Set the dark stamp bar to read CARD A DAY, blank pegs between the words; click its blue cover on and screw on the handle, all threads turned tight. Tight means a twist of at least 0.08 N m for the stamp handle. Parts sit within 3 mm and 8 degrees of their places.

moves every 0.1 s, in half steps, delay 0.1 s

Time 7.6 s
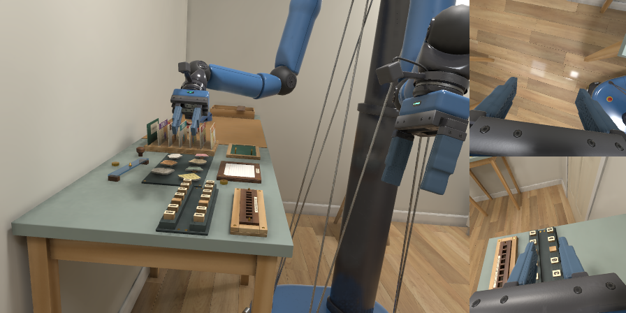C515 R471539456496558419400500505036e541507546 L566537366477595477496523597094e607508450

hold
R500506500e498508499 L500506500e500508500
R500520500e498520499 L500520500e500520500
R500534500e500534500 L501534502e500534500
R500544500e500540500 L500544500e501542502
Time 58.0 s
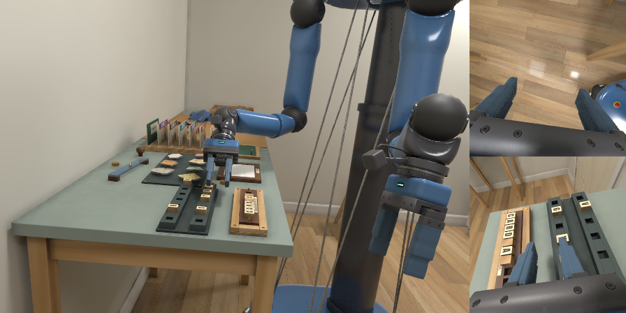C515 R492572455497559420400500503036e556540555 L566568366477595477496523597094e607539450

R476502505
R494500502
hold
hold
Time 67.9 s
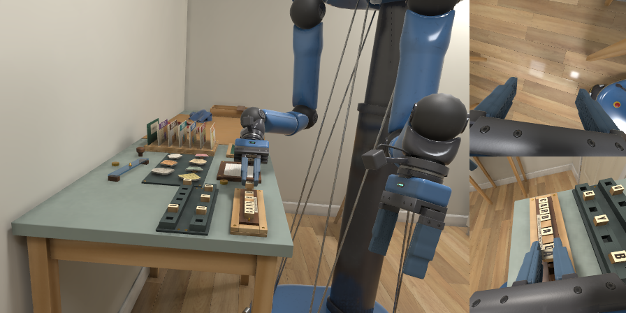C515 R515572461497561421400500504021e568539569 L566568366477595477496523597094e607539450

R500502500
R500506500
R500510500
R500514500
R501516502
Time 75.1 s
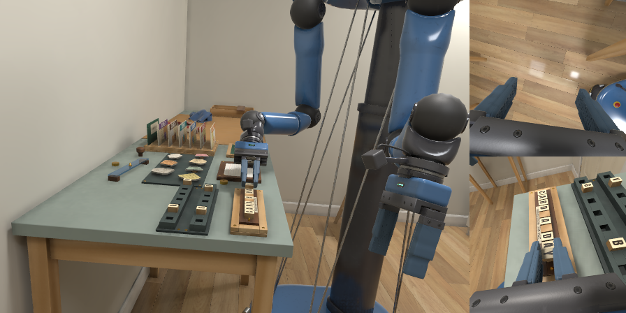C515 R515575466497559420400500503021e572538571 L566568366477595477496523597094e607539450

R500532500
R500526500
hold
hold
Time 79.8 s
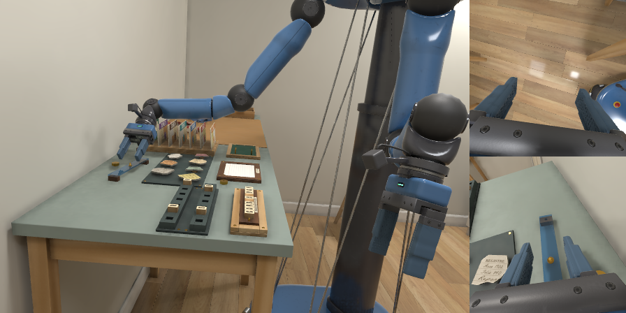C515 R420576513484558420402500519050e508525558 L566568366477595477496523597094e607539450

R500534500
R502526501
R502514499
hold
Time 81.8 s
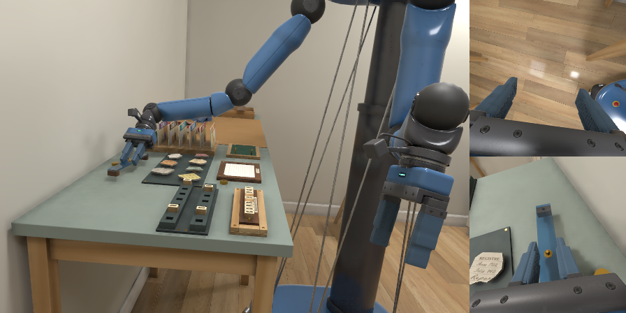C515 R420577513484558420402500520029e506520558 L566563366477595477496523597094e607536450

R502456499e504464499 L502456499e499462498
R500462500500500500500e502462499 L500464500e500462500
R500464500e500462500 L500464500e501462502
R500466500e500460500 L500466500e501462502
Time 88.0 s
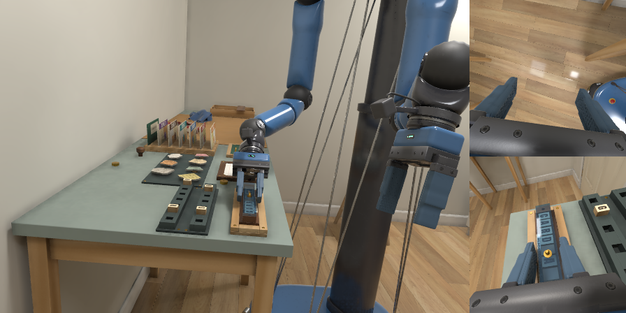C515 R514577445497558419400500504038e558522557 L566549366477595477496523597094e607521450

hold
R499476502500500500517
R492452509500502500500
R470452532500512500500
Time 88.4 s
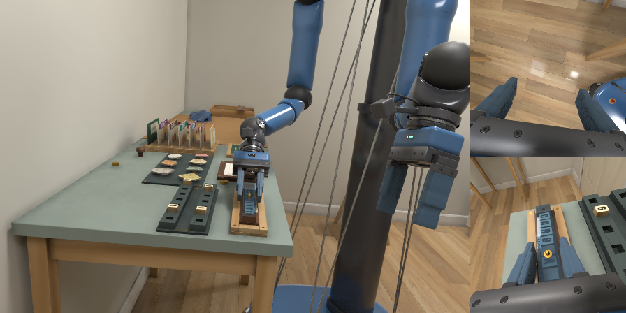C515 R514575445497558419400500504038e559522558 L566549366477595477496523597094e607521450

R447464558500524500500
R431480575500530500500
R422494582500534500500
R421500585500534500500
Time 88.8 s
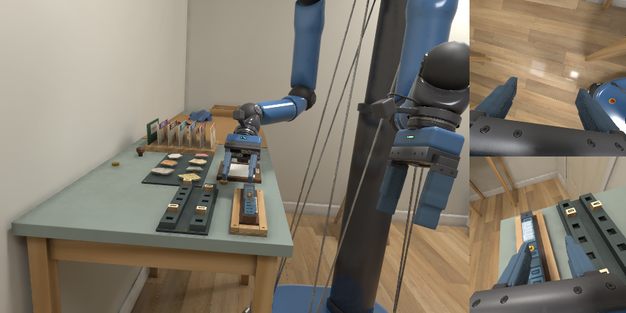C515 R504567456485558420402500518055e564521564 L566549366477595477496523597094e607520450

R420502587500534500500
R420502587500536500500
R420502587501536502500
R420500587501536502500
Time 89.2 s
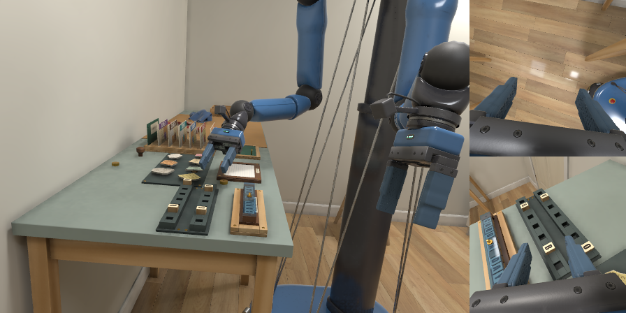C515 R487567475466558427410501543055e570520566 L566549366477595477496523597094e607520450

R420500589500536500500
R420502589500536500500
R420502589501536502500
R421502591502534501500
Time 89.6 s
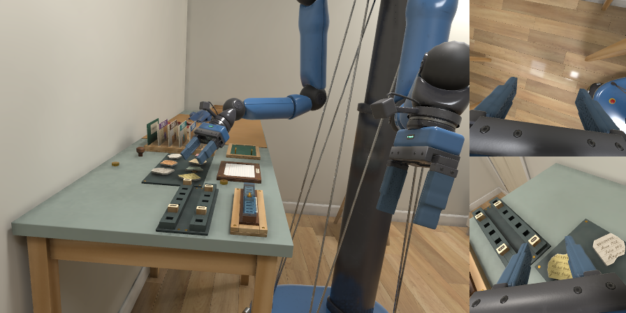C515 R470567495448558438424501565055e573520563 L566549366477595477496523597094e607520450

R421502591502534499500
R421500591500536500500
R421500591500536500500
R422502593502536499500
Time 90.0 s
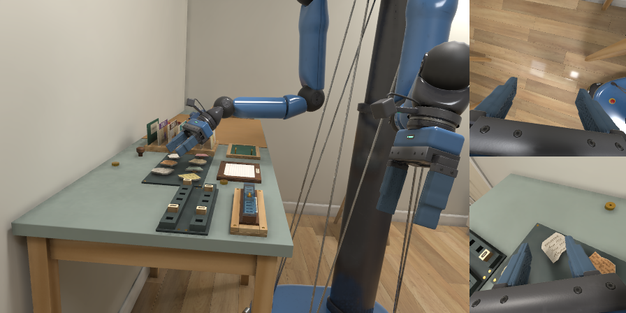C515 R454567514433558453443500582055e570521559 L566549366477595477496523597094e607520450

R422502593502536501500
R423500592501536502500
R423500592500536500500
R423500592502534499500
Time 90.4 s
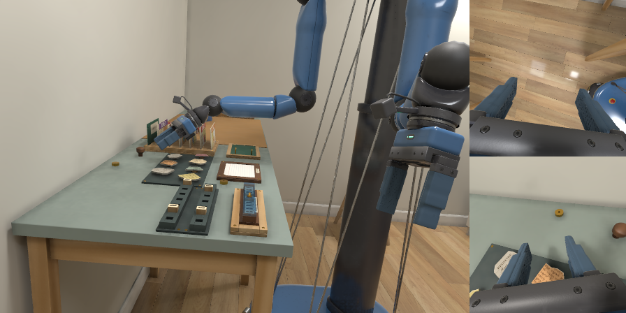C515 R437567535423558472466500594055e561522557 L566549366477595477496523597094e607520450

R425500592502534499500
R427506589500532500500
R433510581500526500500
R448514562500516500500
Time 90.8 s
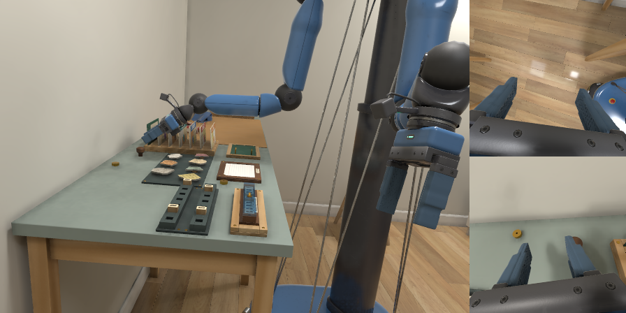C515 R421567555419558492490500600055e548521557 L566549366477595477496523597094e607520450

R465514542
R482508522
R494502508
hold
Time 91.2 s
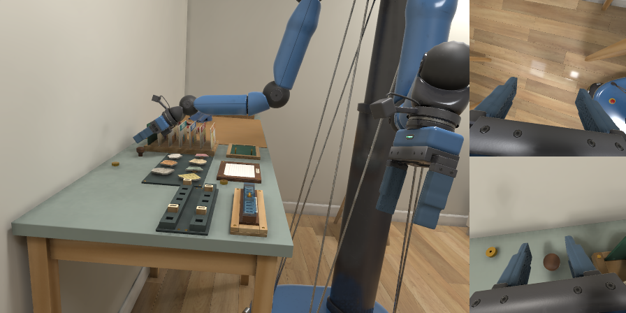C515 R413570565419558497497501600055e539520559 L566549366477595477496523597094e607520450

hold
R499514498
R499530496
R499538498
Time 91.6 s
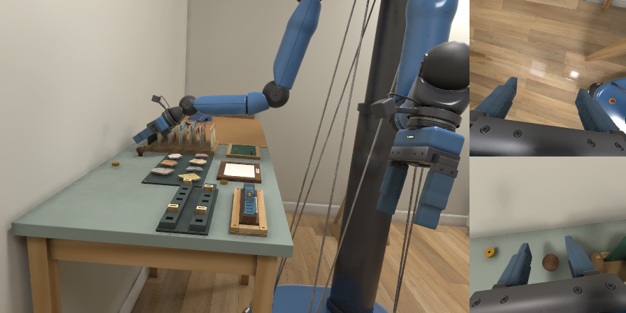C515 R413571565419559497497500600055e538519559 L566549366477595477496523597094e607520450

R502540499
R502534499
R500526500
R500514500
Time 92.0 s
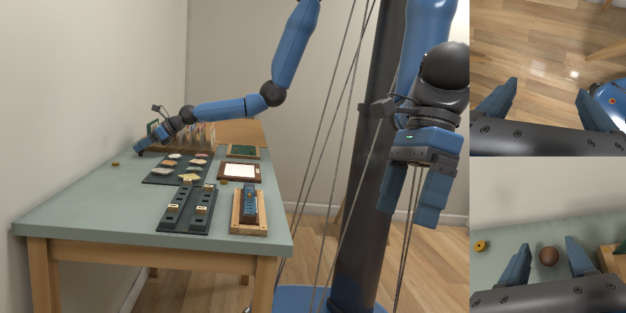C515 R413579564419558497497500600055e536519559 L566549366477595477496523597094e607520450

hold
hold
R500500500502500499460
R500500500502500499460
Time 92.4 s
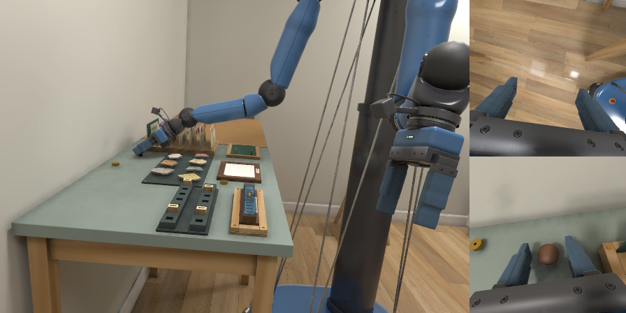C515 R413581564419558497497500600055e535519559 L566549366477595477496523597094e607520450

R500500500500500500460
hold
R501500502500500500460
R501498502500500500466
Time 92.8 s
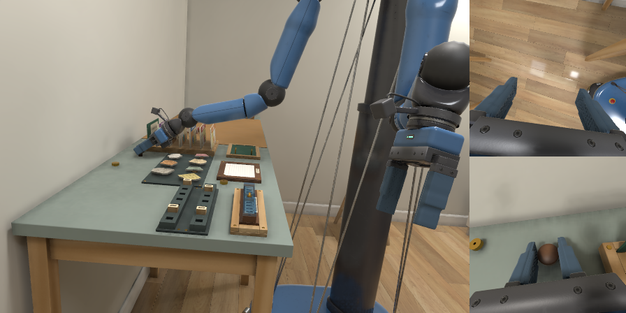C515 R413582564419559498497500600031e535519559 L566549366477595477496523597094e607520450

hold
hold
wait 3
R500476500
R501450498
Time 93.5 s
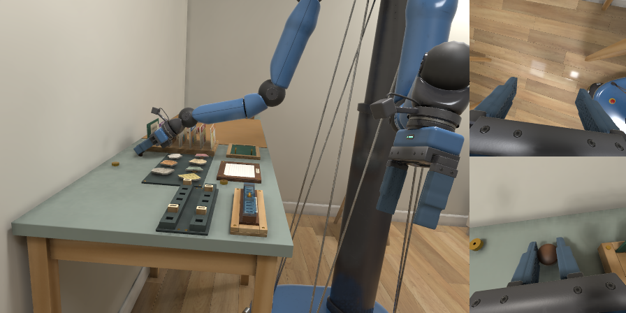C515 R413581565419559498497500600029e535519559 L566549366477595477496523597094e607520450

R503422495
R507408489501498502500
R527424467500488500500
R548452439500476500500
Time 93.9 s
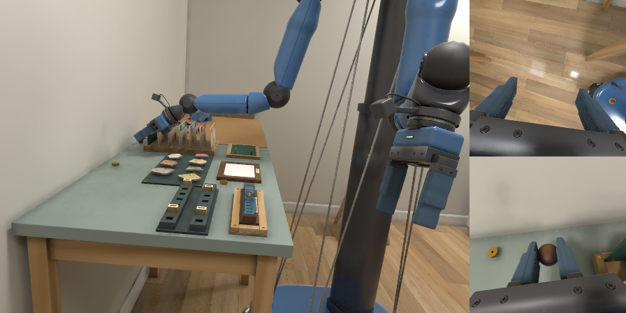C515 R414566563419558497497500600029e540520558 L566549366477595477496523597094e607520450

R562478421498470501500
R568494415498468501500
R571500411500468500500
R573500411500468500500
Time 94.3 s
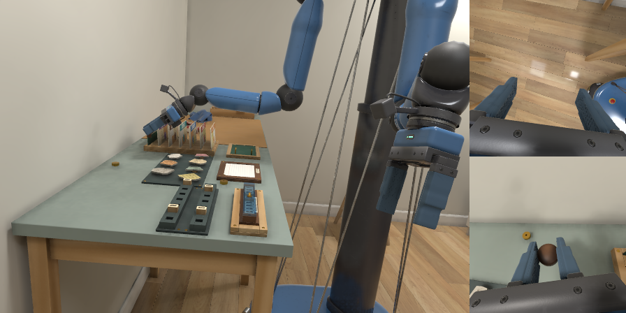C515 R426560548421559481477500597029e552521557 L566549366477595477496523597094e607520450

R573500411498468501500
R573502411498468501500
R573502411500468500500
R574502413500468500500
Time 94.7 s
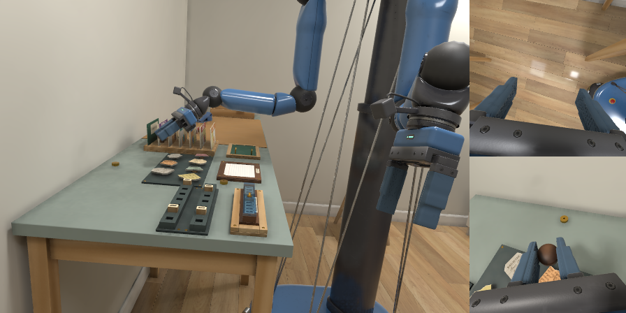C515 R442559528427558464455500589029e564521557 L566549366477595477496523597094e607520450

R576500412498466501500
R576500412498466501500
R576502412500468500500
R576502412500468500500
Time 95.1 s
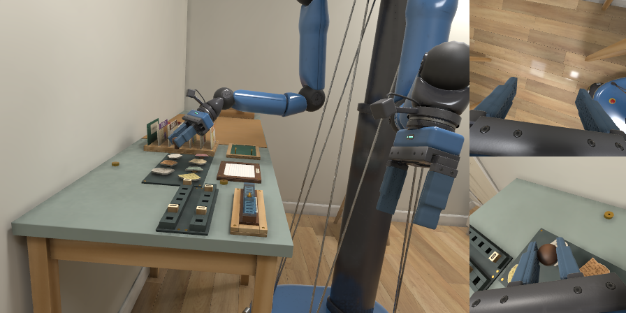C515 R458559509438558447435499576029e571521560 L566549366477595477496523597094e607520450

R574500413498468501500
R576502412498468499500
R576502414499466498500
R576502414500466500500
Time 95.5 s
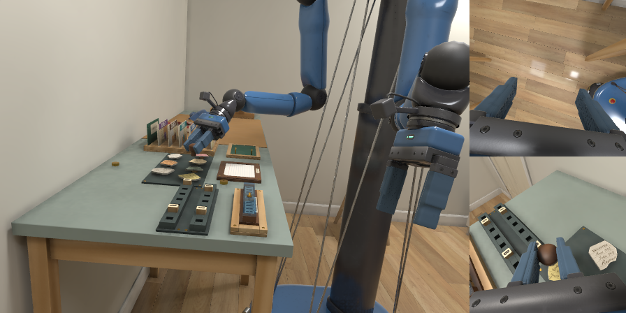C515 R474559490452558435419499559029e573520564 L566549366477595477496523597094e607520450

R576500414500468500500
R578500414499468498500
R578502414499468498500
R576502414498468499500
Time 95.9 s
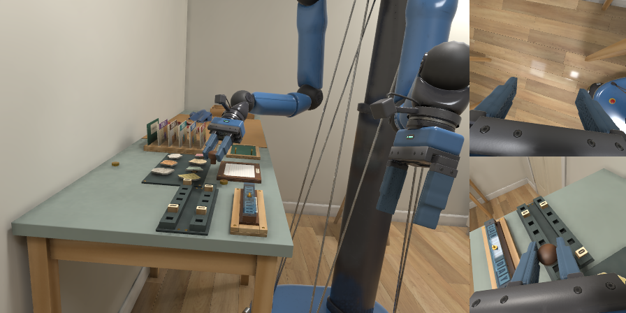C515 R490559471469559425408499538029e570520566 L566549366477595477496523597094e607520450

R577500416498468501500
R576502419500468500500
R566508430499470498500
R553516442499476498500
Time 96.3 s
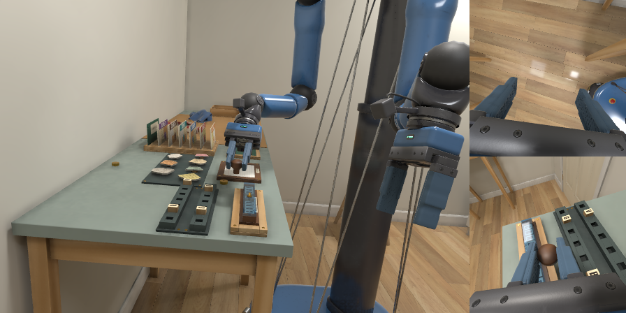C515 R507560453487558420401499515029e563521563 L566549366477595477496523597094e607520450

R533526465500486500500
R514532485
R503520497
R500506500
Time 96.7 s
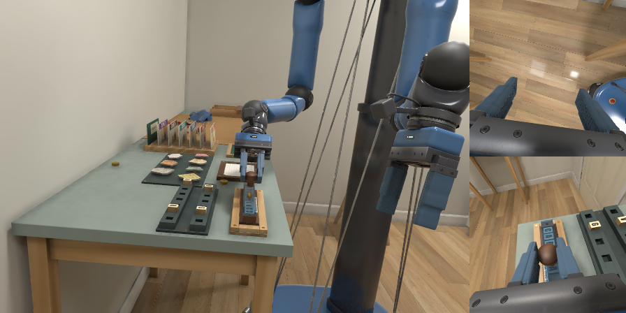C515 R514565444497558419400500504029e560522559 L566549366477595477496523597094e607520450

hold
R500500500
R500502500
R500506500
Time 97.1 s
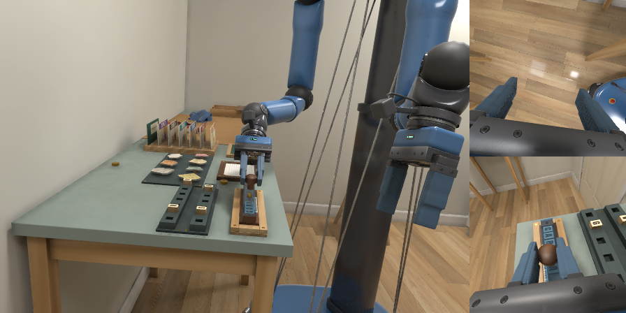C515 R514566444497558419400500504029e559522559 L566549366477595477496523597094e607520450

R500508500
R500512500
R500512500
R500510500
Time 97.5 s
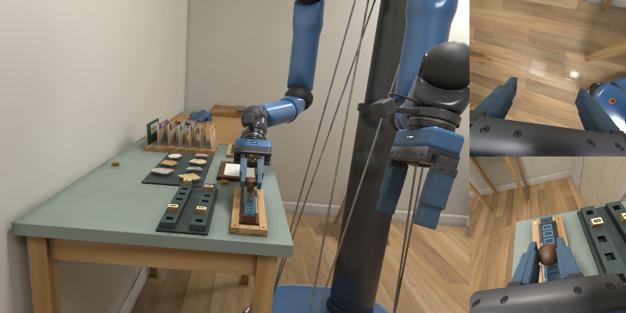C515 R514568444497558419400500504029e559522558 L566549366477595477496523597094e607520450

R500508500
R500508500
hold
hold
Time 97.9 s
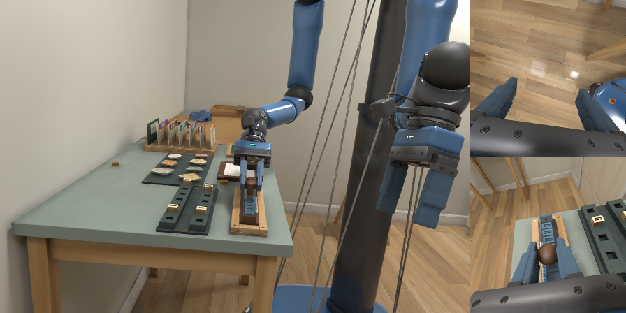C515 R514569444497558419400500504029e559522558 L566549366477595477496523597094e607520450

R500500500
hold
hold
hold
R500500500500500500512
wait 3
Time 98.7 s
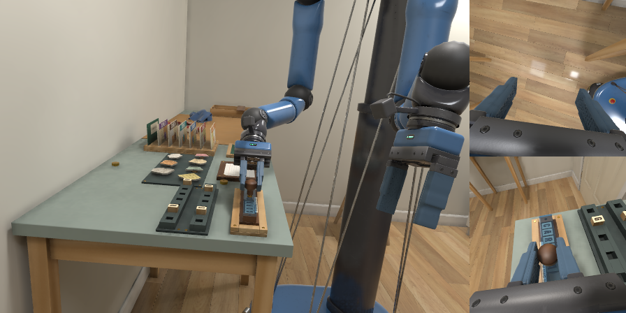C515 R514569444497558419400500504030e559522558 L566549366477595477496523597094e607520450

hold
hold
R500500500502500499500
R500502500510500499500
R500504500519500501503
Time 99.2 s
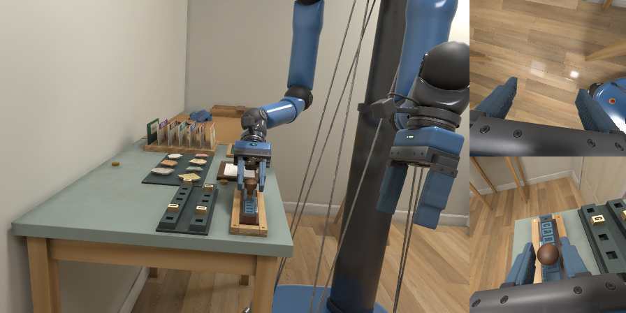C515 R514569444497559419400500504041e559522558 L566549366477595477496523597094e607520450

R500504500527500500500
R501504502533500498500
R499504504537500499500
R499504504537500499500
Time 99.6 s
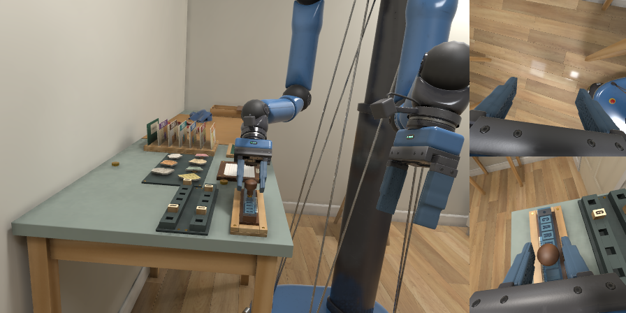C515 R515570445497573432400500504044e556522554 L566549366477595477496523597094e607520450

R499504504537500499500
R499504504535500500500
R501502504535500500500
R499500504537500497500
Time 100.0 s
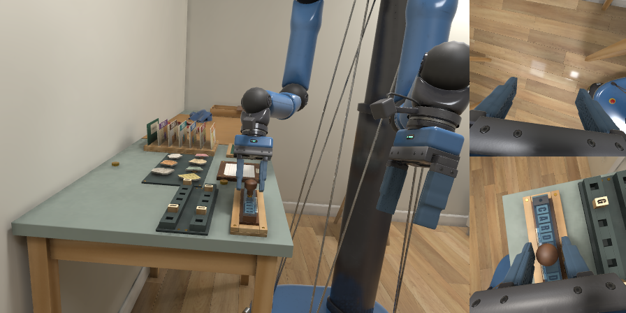C515 R514571446498589454400500504044e552520544 L566549366477595477496523597094e607520450

R499500504537500497500
R500500506535500500500
R500500506535500500500
R500498506533500498500
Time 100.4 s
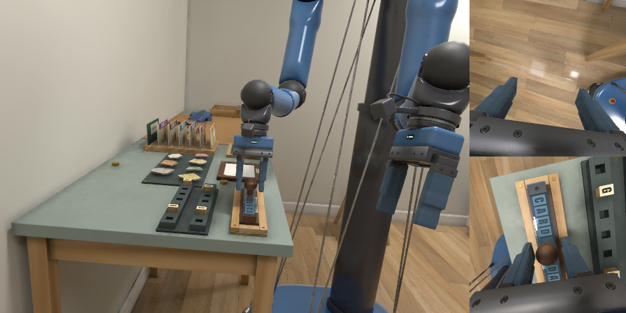C515 R514572447499598480400500504044e547517531 L566549366477595477496523597094e607520450

R501498504525500499500
R501498502515482500495
R501498502506442500500
R501498502502408501500
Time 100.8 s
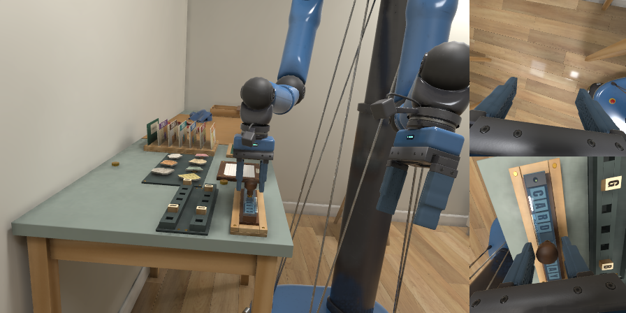C515 R514571447500600499400500499044e544514522 L566549366477595477496523597094e607520450

R500500500498396501500
R500500500498394499500
R500500500500394500500
R500500500500394500500
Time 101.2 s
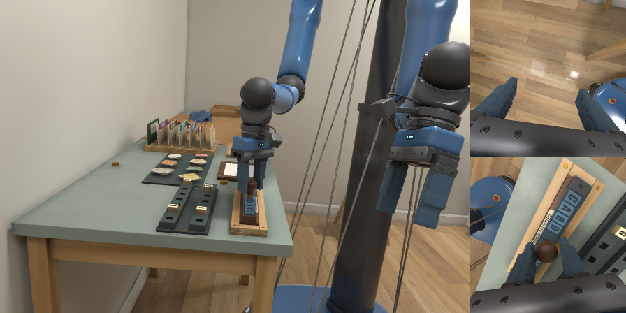C515 R514571448500600500427500432039e544514522 L566549366477595477496523597094e607520450

R500500500500392500500
R500500500500392500500
R500498500500394500500
R500498500500394500500
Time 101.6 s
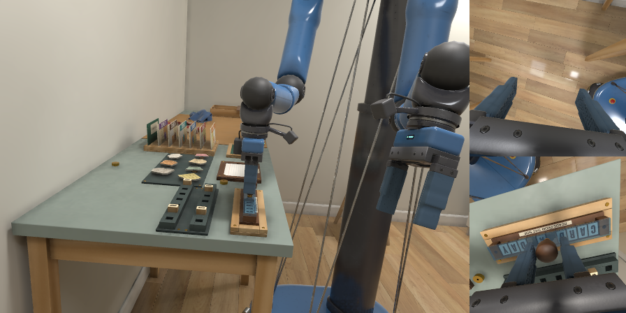C515 R514571448500600500499500400039e544514522 L566549366477595477496523597094e607520450

R500500500500394500500
R500500500500394500500
R500500500500394500500
R500500500500394500500
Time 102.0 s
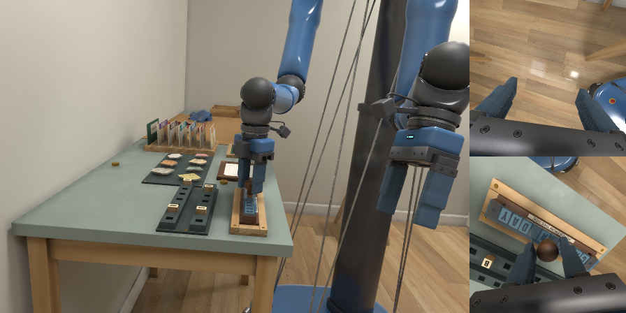C515 R514571448500600500571500430039e544513522 L566549366477595477496523597094e607520450

R500498500500394500500
R500498500500394500500
R500500500500394500500
R501500502500394500500
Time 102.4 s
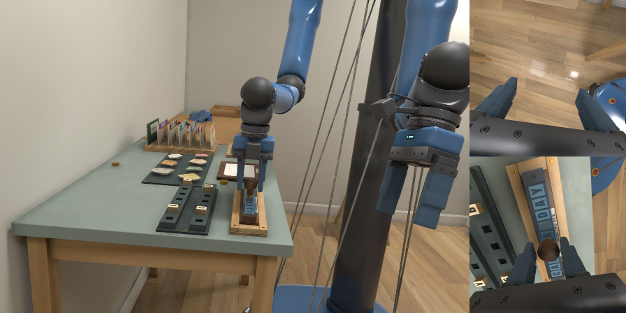C515 R514571447500600500600500503039e544513522 L566549366477595477496523597094e607520450

R501500502500394500500
R500500500500394500500
R500500500500392500500
R500498500500394500500
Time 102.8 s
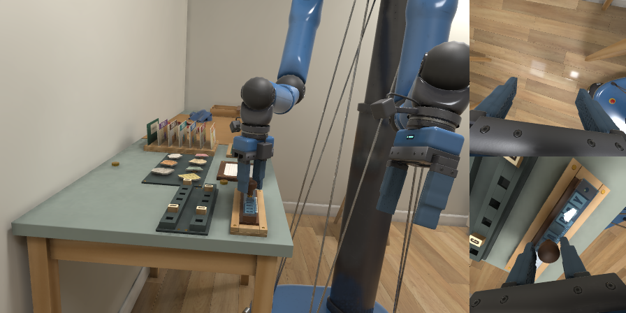C515 R514571448500600500567500574039e544514522 L566549366477595477496523597094e607520450

R500498500500394500500
R500500500500394500500
R500500500500394500500
R500500500500410500500
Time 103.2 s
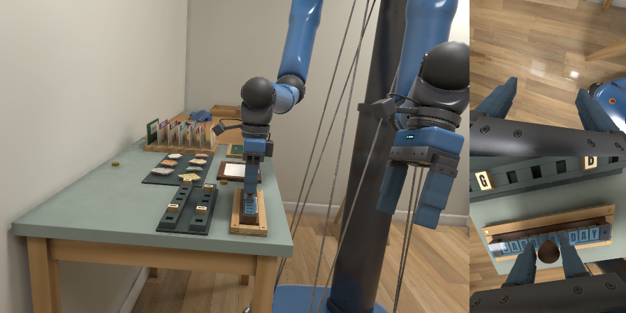C515 R514571448500600500493500600039e544513522 L566549366477595477496523597094e607520450

R500500500500452500500
R500500500500486500500
hold
hold
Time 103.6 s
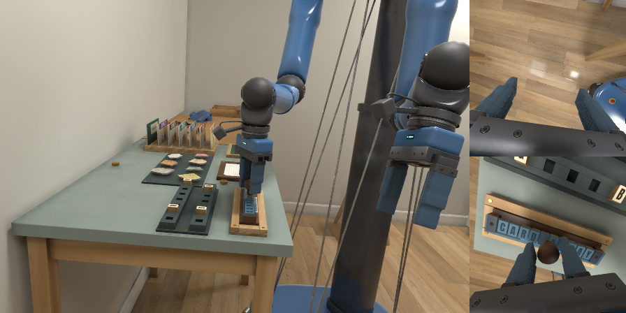C515 R514571447500600500453500588039e544513522 L566549366477595477496523597094e607520450

R502498501500500500496
R503498503500500500485
hold
hold
hold
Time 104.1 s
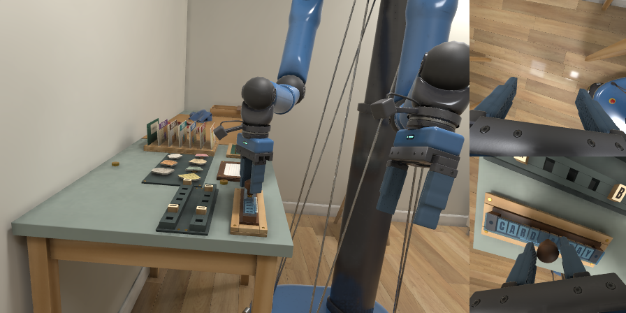C515 R515571448500600500453500588033e544514522 L566549366477595477496523597094e607520450

R500500500500508500500
R500500500500546500500
R500500500500586500492
R500500500500604500500
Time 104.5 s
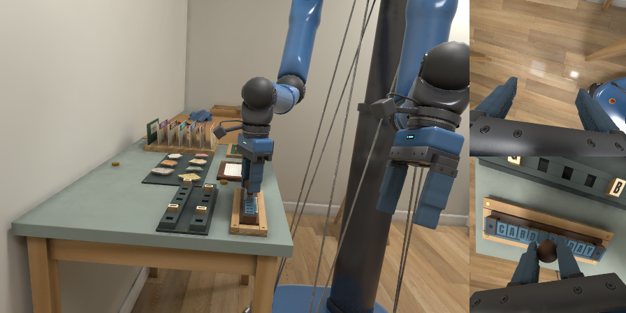C515 R515571448500600500467500594030e544514522 L566549366477595477496523597094e607520450

R500500500500606500500
R500500500500606500500
R500500500500608500500
R500500500500608500500
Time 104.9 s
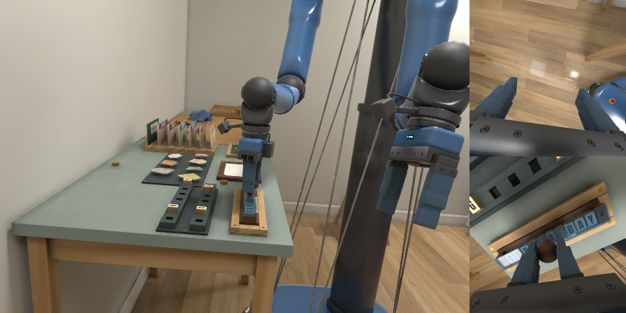C515 R515571448500600500544500590030e544514522 L566549366477595477496523597094e607520450

R500500500500608500500
R500500500500608500500
R500500500500608500500
R500500500500608500500
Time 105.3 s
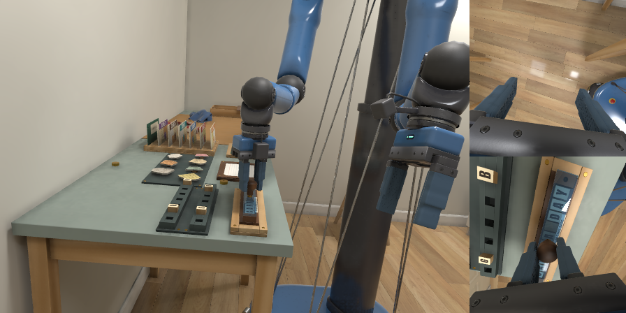C515 R515571448500600500596500530030e544514522 L566549366477595477496523597094e607520450

R500500500500606500500
R500500500500606500500
R500500500500608500500
R500500500500608500500
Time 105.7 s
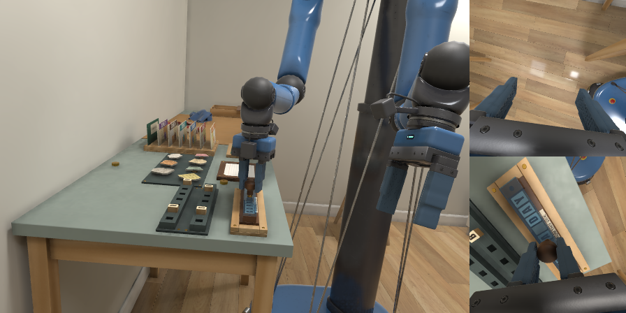C515 R515571448500600500587500451030e544514522 L566549366477595477496523597094e607520450

R500500500500608500500
R500500500500608500500
R500500500502608499500
R500500500502608499500
